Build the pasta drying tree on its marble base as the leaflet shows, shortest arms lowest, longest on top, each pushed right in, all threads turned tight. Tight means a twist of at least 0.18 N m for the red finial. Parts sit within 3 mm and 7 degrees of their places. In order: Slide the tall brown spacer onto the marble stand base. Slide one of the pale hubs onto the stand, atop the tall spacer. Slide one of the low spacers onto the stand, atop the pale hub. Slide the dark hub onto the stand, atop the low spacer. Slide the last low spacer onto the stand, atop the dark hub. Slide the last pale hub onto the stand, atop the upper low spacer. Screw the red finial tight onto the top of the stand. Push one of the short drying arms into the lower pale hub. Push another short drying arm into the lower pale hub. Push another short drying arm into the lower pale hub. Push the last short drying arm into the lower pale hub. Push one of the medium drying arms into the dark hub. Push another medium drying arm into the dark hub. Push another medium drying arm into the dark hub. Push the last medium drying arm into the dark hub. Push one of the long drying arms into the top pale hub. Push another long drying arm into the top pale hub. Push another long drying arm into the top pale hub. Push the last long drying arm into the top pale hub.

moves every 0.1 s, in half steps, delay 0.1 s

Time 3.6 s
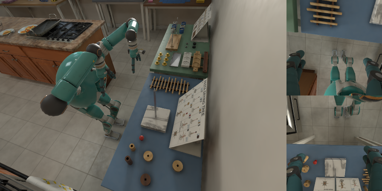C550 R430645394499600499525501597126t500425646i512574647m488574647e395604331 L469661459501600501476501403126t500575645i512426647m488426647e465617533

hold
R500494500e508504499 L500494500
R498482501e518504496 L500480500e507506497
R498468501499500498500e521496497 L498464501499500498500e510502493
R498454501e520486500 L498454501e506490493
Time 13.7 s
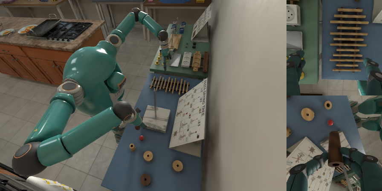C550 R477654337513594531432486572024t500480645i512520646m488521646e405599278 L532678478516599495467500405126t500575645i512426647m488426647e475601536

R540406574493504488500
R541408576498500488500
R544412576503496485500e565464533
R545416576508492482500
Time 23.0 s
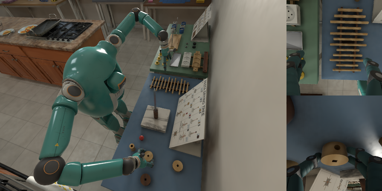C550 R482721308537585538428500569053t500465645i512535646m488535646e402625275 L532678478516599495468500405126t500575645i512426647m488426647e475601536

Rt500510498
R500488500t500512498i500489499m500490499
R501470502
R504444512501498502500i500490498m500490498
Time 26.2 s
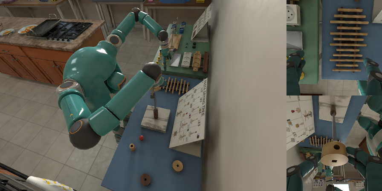C550 R500633373505586552400500509051t500466645i512533646m488534646e443595293 L532678478516599495468500405126t500575645i512426647m488426647e475601536

R496512502496504500500
R498510501
R500510500
R500512500
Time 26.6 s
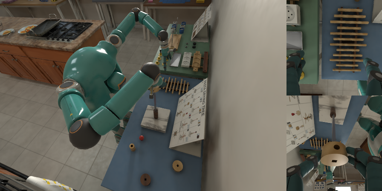C550 R499635374505587549401500511051t500466645i512533646m488534646e443595293 L532678478516599495468500405126t500575645i512426647m488426647e475601536

R500512500
R500510500
R500510500
R500512500
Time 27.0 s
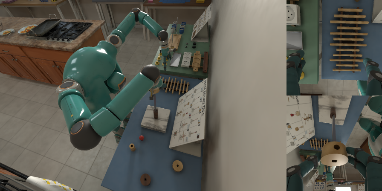C550 R500637374506587550401500511051t500466645i512533646m488534646e443596293 L532678478516599495467500405126t500575645i512426647m488426647e475601536

R500512500
R500512500
R500508500
hold
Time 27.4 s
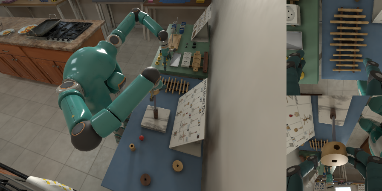C550 R499640374505587549401500511051t500466645i512533646m488534646e443597293 L532678478516599495467500405126t500575645i512426647m488426647e475601536

hold
R500520500
R499544498502500499500e497514495
R499568498e498526492
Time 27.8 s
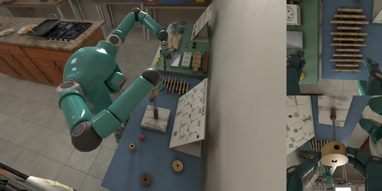C550 R499645374505587550401500511051t500466645i512533646m488534646e443599292 L532678478516599495467500405126t500575645i512426647m488426647e475601536

R502580499504500498500e500538491
R500592500503500501500e502546492
R499594498e504544495
R500592500e505544497
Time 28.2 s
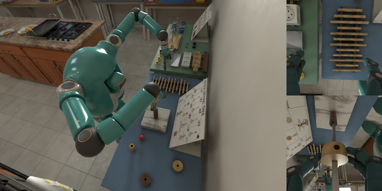C550 R499661373505586551401500511051t500466645i512533646m488534646e443606291 L532678478516599495468500405126t500575645i512426647m488426647e475601536

R500592500e506544499
R499590498e504544500
R499584498e505542502
R498566501e504534503
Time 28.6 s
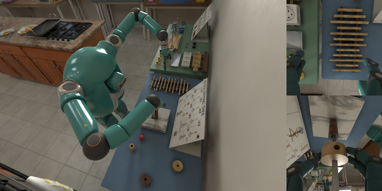C550 R499681373505586551401500510051t500466645i512533646m488534646e445616291 L532678478516599495468500405126t500575645i512426647m488426647e475601536

R500546500e502524504
R500528500e501514502
R500518500
R499510498
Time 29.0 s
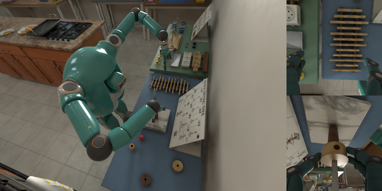C550 R499690374505586551401500510050t500466645i512533646m488534646e445621291 L532678478516599495468500405126t500575645i512426647m488426647e475601536

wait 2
R500502500
Rt500510498i500494499m500494499
Rt500503500i500498500m500498500
R500500500t500499500i500501500m500501500
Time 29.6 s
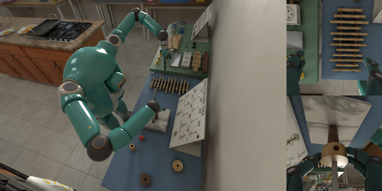C550 R499690373505586551401500511053t500464646i512533646m488535646e445622291 L532678478516599495467500405126t500575645i512426647m488426647e475601536

Rt500498500i500502500m500502500
R501496497t500497500i500503500m500503500
R498490480t500496500i500504500m500504500
R492486459499502498500t500495500i500506500m500505500
R469498437492512498500m500503500
R446514420486524499500m500502500e426468456
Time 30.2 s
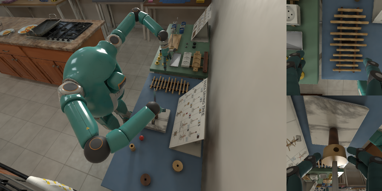C550 R498689369506586551401500511060t500460646i512537646m488538646e442621289 L532678478516599494467500405126t500575645i512426647m488426647e475601536

R429530415487532498500e407470455 L500500500
R420538416492534498500e395480457
R418536412500532500500e382482462
R419530405510526501500e373478471
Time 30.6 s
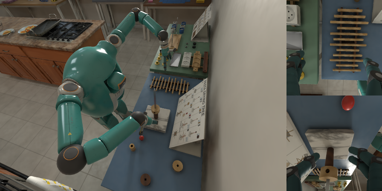C550 R482695349519590540406504534064t500458646i512540646m488540646e416615277 L532678478516599494467500405126t500575645i512426647m488426647e475601536

R423516399513522500500
R422510401515520499500
R418502415514522497500
R422502431509524495500
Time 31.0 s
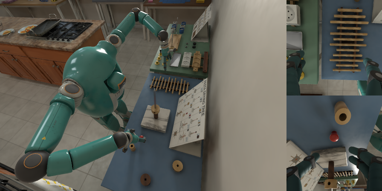C550 R467698331526586545413500549064t500458646i512540646m488540646e395609275 L532678478516599494467500405126t500575645i512426647m488426647e475601536

R451518463504518498500
R485534492
R502526504
R505508502500500500500
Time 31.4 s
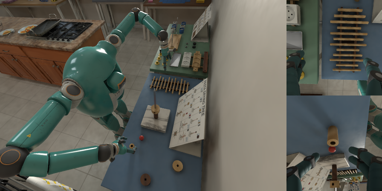C550 R456702322533583545420500559064t500458646i512540646m488540646e383604277 L532678478516599494468500405126t500575645i512426647m488426647e475601536

R500500500
hold
R500504500t500504500i500496500m500496500
R502518499t500505500i500495500m500495500
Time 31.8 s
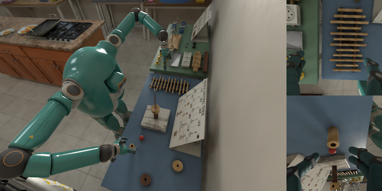C550 R457703322533583545420500559064t500458646i512540646m488540646e384605277 L532678478516599495467500405126t500575645i512426647m488426647e475601536

R503532496t500505500
R503542496t500505500i500495500m500495500
R501544497t500505500i500495500m500495500
R499536498t500502499i500499500m500499500
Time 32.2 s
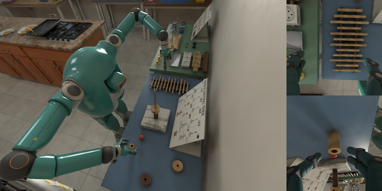C550 R457709322533583545420500559054t500464646i512535646m488535646e386609276 L532678478516599495467500405126t500575645i512426647m488426647e475601536

R502524499t500506499i500496500m500496500
R500512500t500502500i500499500m500499500
Rt500506500i500496500m500495500
Rt500499500i500500501m500499500
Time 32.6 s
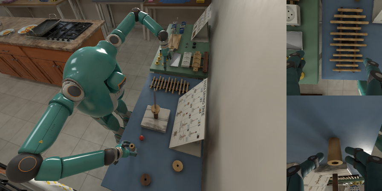C550 R457714322533583545419500559045t500469645i512531646m488532646e389613275 L532678478516599495467500405126t500575645i512426647m488426647e475601536

Rt500498500
Rt500503500i500497500m500496500
Rt500511500i500488499m500488500
Ri500487499
Ri500492500m500493500
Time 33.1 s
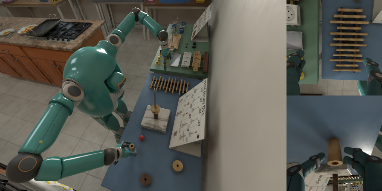C550 R457714321533583545420500559036t500473645i512527647m488526647e389613275 L532678478516599495468500405126t500575645i512426647m488426647e475601536

Ri500498499m500498499
Rt500507498i500497499m500495498
Rt500511496i500494498m500492497
hold
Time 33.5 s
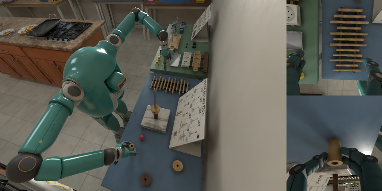C550 R457714321533583545420500559024t500479645i512520646m488521646e389613275 L532678478516599495467500405126t500575645i512426647m488426647e475601536

R500496500t500511496i500492498m500490497
R501480502
R506458503498498501500
R525436516495490507500
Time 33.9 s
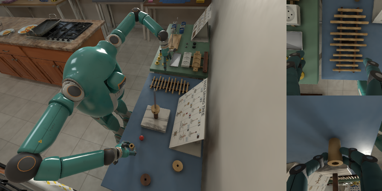C550 R457713321533583545420500560023t500480645i512519646m488521646e388612275 L532678478516599495467500405126t500575645i512426647m488426647e475601536

R544420531491484512500e532476501
R559412541489484513500
R564410547488486511500
R563410550492490507500
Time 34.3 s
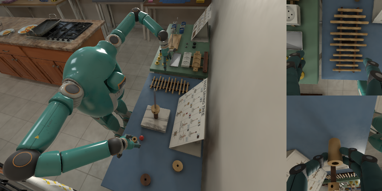C550 R465696327523588542415498552023t500480645i512519646m488520646e393607276 L532678478516599495468500405126t500575645i512426647m488426647e475601536

R559408550494496501500
R556406549497502495500
R553406551500506491500
R551406552501508488500e541468512
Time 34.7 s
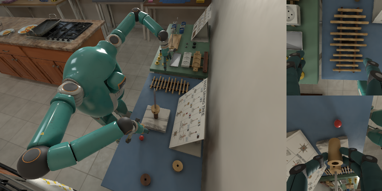C550 R479677337521590538413500549023t500480645i512519646m488520646e405604277 L533678478516599495468500405126t500575645i512426647m488426647e475601536

R549406553501510486500e536466512
R545404553503510485500
R542402552505510484500
R540402553507510487500
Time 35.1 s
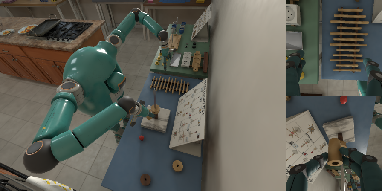C550 R491653350534587536418509556023t500480645i512519646m488520646e415596280 L533678478516599495467500405126t500575645i512426647m488426647e475601536

R538402557506506490500
R533402562505500497500e554466528
R525406564506494503500e558462537
R514420568507482512500e563468541
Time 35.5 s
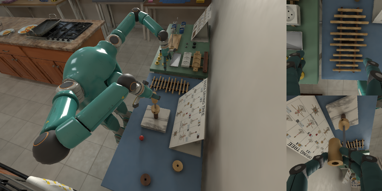C550 R498635361539584538420511559023t500480645i512519646m488520646e424591284 L532678478516599495468500405126t500575645i512426647m488426647e475601536

R505444563506476519500
R501486540503482514500
R501522515
R500524500
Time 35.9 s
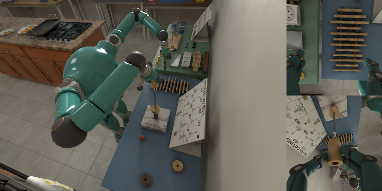C550 R500624374525586545412500548023t500480645i512519646m488520646e436588292 L533678478516599495467500405126t500575645i512426647m488426647e475601536

R498508496502500499500
R499500498
hold
hold
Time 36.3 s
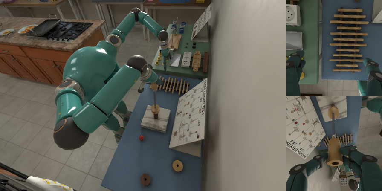C550 R499626373525585546412500548023t500480645i512519646m488520646e436589291 L532678478516599495467500405126t500575645i512426647m488426647e475601536

hold
R500502500
R501506502
R501510502
R500510500
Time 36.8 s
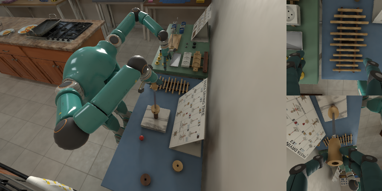C550 R500627373525585546412500548023t500480645i512519646m488520646e436589291 L532678478516599495468500405126t500575645i512426647m488426647e475601536

R500510500
R500510500
R500510500
R500510500
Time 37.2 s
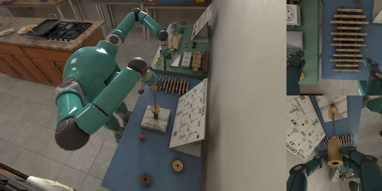C550 R500629373525585546412500548023t500480645i512519646m488520646e436590291 L532678478516599495467500405126t500575645i512426647m488426647e475601536

R500510500
R500510500
R500510500
R500510500
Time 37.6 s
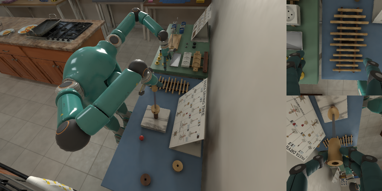C550 R500631374525585546412500548023t500480645i512519646m488520646e436591291 L532678478516599495467500405126t500575645i512426647m488426647e475601536

R500510500
R500510500
R500508500
hold
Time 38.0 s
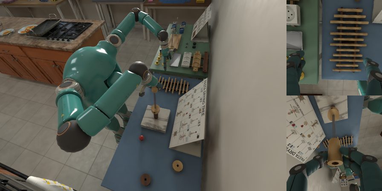C550 R500633374525585546412500548023t500480645i512519646m488520646e437592290 L532678478516599495467500405126t500575645i512426647m488426647e475601536

hold
hold
R500516500
R500536500e501506497
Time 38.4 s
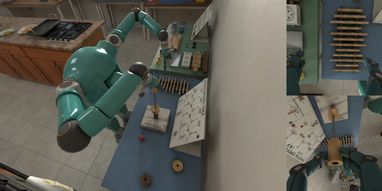C550 R500634374525585546412500548023t500480645i512519646m488520646e437592290 L532678478516599495467500405126t500575645i512426647m488426647e475601536

R500558500
R499570498
R499578498
R500582500
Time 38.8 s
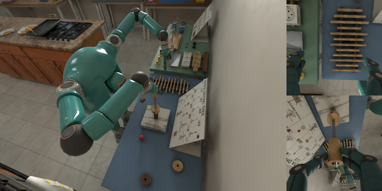C550 R499647373525585546412500548023t500480645i512519646m488520646e437596289 L532678478516599495468500405126t500575645i512426647m488426647e475601536

R500584500498502501500
R498582501e509530500
R498576501500500500500e507528501
R500568500
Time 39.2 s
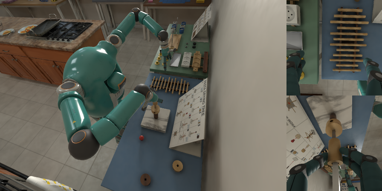C550 R499665374525586545412500548023t500480645i512519646m488520646e439604288 L533678478516599495467500405126t500575645i512426647m488426647e475601536

R499554498
R502534499
R502522499
R500516500
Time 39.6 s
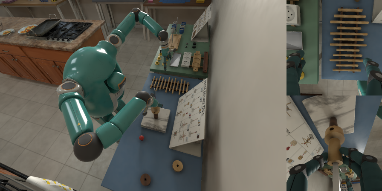C550 R499675374524585546412500548023t500480645i512519646m488520646e440610288 L533678478516599495467500405126t500575645i512426647m488426647e475601536

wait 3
Rt500505499i500496499m500495499
Rt500499500i500499500m500499500
R500500500t500499500i500502500m500502500
R498498496t500498500i500503500m500503500
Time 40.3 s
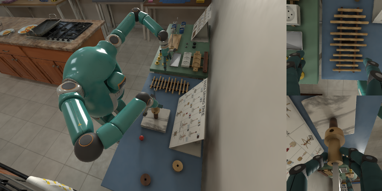C550 R499676374525585546412500548025t500478645i512519646m488521646e441611288 L532678478516599495467500405126t500575645i512426647m488426647e475601536

R491492484t500497500i500504500m500504500
R484488466t500492500i500508500m500508500
R473500437497502499500t500484500i500516500m500515500
R468516415493504499500t500481500i500520500m500518500e429490466
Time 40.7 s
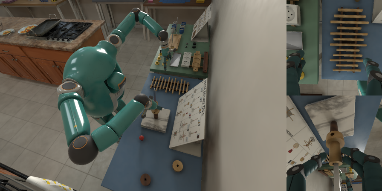C550 R497675368525586545412500548037t500473645i512526646m488528647e437610286 L533678478516599494467500405126t500575645i512426647m488426647e475601536

R467534402491506500500t500485500e424492468
R471546400491510500500i500509500e426498472
R473548396491514500500
R473548394492520502500
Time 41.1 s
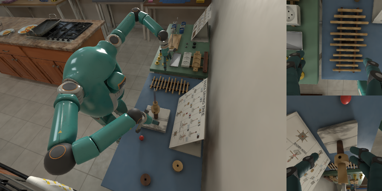C550 R490683347528588539415503553070t500456645i512543646m488543647e421608279 L532678478516599495468500405126t500575645i512426647m488426647e475601536

R475538391492528502500
R475534391495536503500
R476526388498544501500
R478520387500550500500
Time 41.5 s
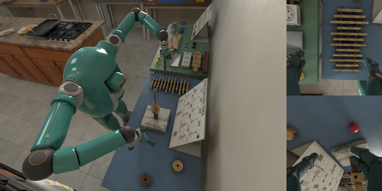C550 R484691323534590528430504571071t500455645i512544646m488543647e405608276 L532678478516599494467500405126t500575645i512426647m488426647e475601536

R479518386504554498500
R479522386505554497500
R478528387506550494500
R480534391507546492500
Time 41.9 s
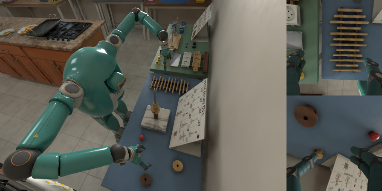C550 R480696298544589515463503593071t500455645i512544646m488543647e392606276 L532678478516599494467500405126t500575645i512426647m488426647e475601536

R484542402506538490500
R487548416504532491500e499510498
R495548448503520494500e514512497
R504538482e520520496
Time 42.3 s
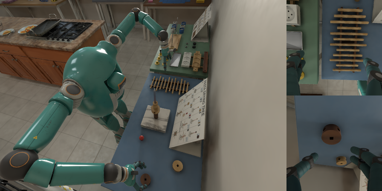C550 R476705278552585506489500599071t500455645i512544646m488543647e388607276 L532678478516599495468500405126t500575645i512426647m488426647e475601536

R504522495
hold
hold
hold
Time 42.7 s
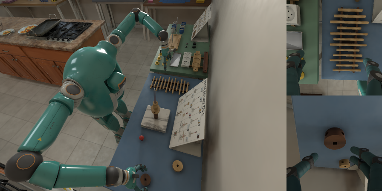C550 R477709277553585506490500599071t500455645i512544646m488543647e391609275 L532678478516599495467500405126t500575645i512426647m488426647e475601536

R498516501500502500500
R496534502500504500500
R496544502
R498544501500502500500
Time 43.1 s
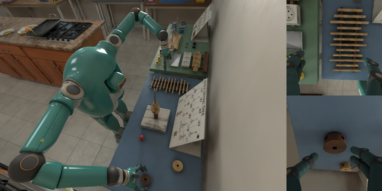C550 R477714278553585505492500600071t500455645i512544646m488543647e392611275 L532678478516599495467500405126t500575645i512426647m488426647e475601536

R498538501
R500524500
R500512500
hold
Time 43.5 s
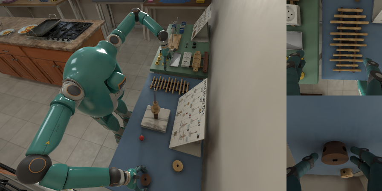C550 R476721278553585505492500600071t500455645i512544646m488543647e395616275 L532678478516599495467500405126t500575645i512426647m488426647e475601536

hold
Rt500505500i500496500m500496500
Rt500512500i500488500m500488500
Rt500512500i500488500m500488500
Rt500503500i500497500m500498500
